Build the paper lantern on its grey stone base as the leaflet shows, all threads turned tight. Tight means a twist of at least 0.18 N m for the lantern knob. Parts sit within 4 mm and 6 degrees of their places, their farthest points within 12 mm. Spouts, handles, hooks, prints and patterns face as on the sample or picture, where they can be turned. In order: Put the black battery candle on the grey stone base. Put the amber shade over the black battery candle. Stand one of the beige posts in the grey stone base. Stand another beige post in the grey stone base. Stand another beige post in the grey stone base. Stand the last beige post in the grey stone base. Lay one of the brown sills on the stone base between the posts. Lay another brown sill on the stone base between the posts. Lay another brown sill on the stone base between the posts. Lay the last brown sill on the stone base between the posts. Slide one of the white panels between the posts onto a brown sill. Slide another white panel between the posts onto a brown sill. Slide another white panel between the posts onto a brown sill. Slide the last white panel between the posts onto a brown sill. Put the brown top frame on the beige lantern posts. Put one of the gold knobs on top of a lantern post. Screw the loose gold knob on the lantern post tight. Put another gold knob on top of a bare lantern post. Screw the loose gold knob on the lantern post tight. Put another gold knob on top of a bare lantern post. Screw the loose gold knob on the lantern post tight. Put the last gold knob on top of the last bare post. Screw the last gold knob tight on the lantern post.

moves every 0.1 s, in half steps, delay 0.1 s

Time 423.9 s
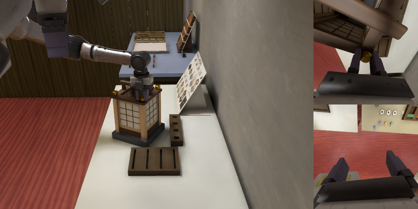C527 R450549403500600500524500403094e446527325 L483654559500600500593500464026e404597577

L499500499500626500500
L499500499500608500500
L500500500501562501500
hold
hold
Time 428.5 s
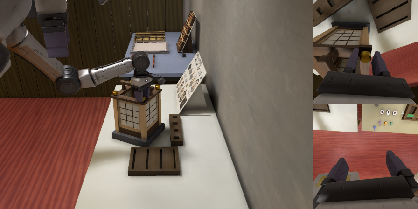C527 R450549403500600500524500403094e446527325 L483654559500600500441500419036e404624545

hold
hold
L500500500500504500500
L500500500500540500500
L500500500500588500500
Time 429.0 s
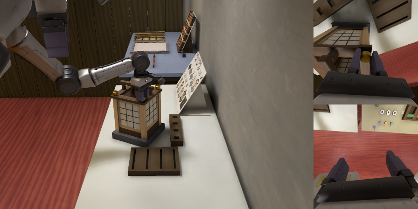C527 R450549403500600500524500403094e446527325 L483654559500600500440500420025e404624545

L500500500500618500500e489474554
L500500500500624500500
L500500500500624500500
L500500500499624499500
L500500500499624499500
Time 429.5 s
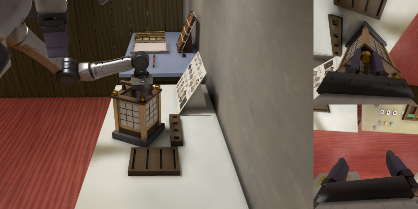C527 R450549403500600500524500403094e446527325 L483654559500600501400500502025e402618557

L500502500499624499500
L501502499499624499500
L501502499499626499500
L501502499499626499500
L501502499499624499500
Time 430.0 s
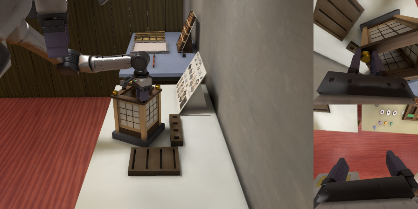C527 R450549403500600500524500403094e446527325 L483654559500600501458499591025e402610566

L500502497497624500500
L499502499497624500500
L499502499497626500500
L499502499499626501500
L500502497499624501500
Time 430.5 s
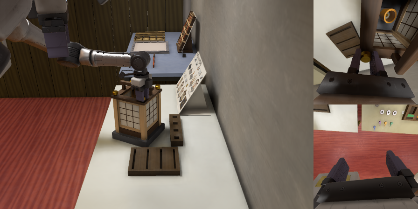C527 R451549403500600500524500403094e446527325 L483654559501600500563499578025e402603572

L499502499499624501500
L499502499499624501500
L499502499499626501500
L499502499500626503500
L499502499500626503500
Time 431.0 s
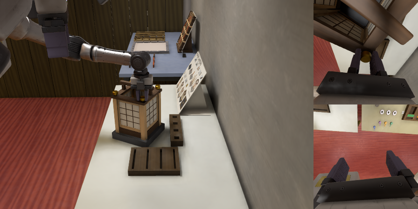C527 R451549403500600500524500403094e446527325 L483654559501600500598499479025e404597576

L499502499501624501500
L499502499501622501500
L499502499501584501500
L499502499501538501500
hold
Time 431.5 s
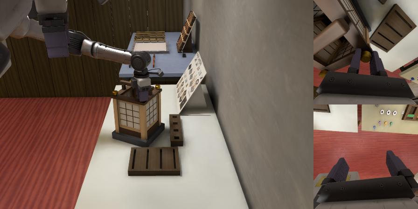C527 R451549403500600500524500403094e446527325 L483654559500600499533499406025e405593578

hold
L499502499501500501510
hold
hold
hold
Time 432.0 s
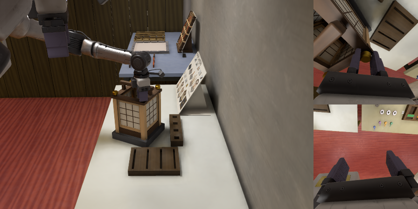C527 R451549403500600500524500403094e446527325 L483654559500600499530500405031e405593578

L501498501500496500500
L501498501500462500500
L499500501500420500500
L500500500500394500500
L500500500500386500500
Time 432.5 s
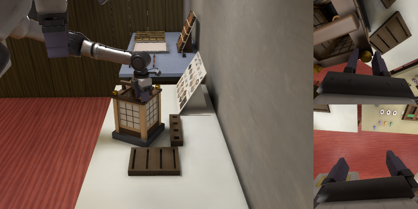C527 R450549403500600500524500403094e446527325 L483654559500600499562500422035e405594578

L501500499500384500500
L500500500501384501500
L500500500501384501500e497512492
L500500500500386500500
L500500500500386500500
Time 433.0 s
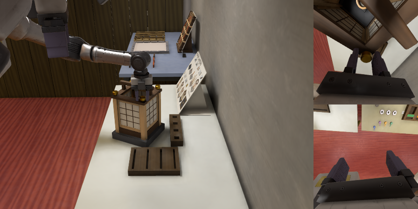C527 R450549403500600500524500403094e446527325 L483654559500600500599500513035e404598575

L500502500500384500500
L500500500500384500500
L500500500500384500500
L500500500500386500500
L500500500500386500500
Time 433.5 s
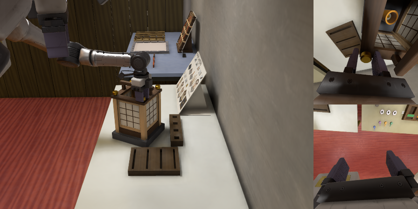C527 R450549403500600500524500403094e446527325 L483654559500600499540500592035e402603572

L500500500501386501500
L500500500501384501500
L501500499500384500500
L500502500500384500500
L500500500500386500500
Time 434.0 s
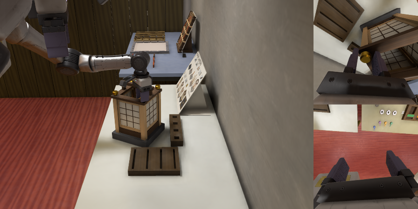C527 R450549403500600500524500403094e446527325 L483654559500600500442500582035e402610566

L500500500500386500500
L500500500501384499500
L500502500500384500500
L500500500500386500500e505524464
L500500500501388501500
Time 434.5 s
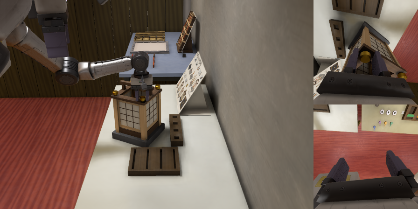C527 R450549403500600500524500403094e446527325 L483654559500600500400500493035e402618557

L500500500501422501500
L500500497500466500500
hold
hold
L500500500500500500480
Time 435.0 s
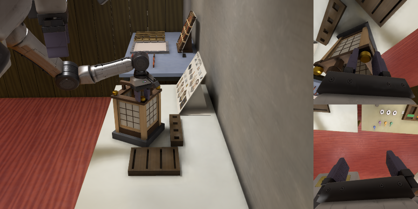C527 R450549403500600500524500403094e446527325 L483654559500600500413500450035e403621551

hold
hold
hold
hold
hold
L500500500500504500500
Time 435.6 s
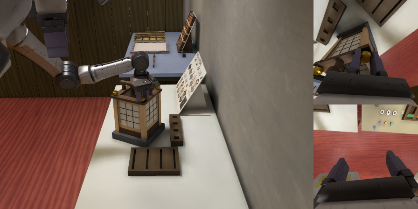C527 R451549403500600500524500403094e446527325 L483654559500600500414500450026e403621551

L500500500500540500500
L500500500500588500500
L500500500500618500500
L500500500500624500500
L500500500500624500500
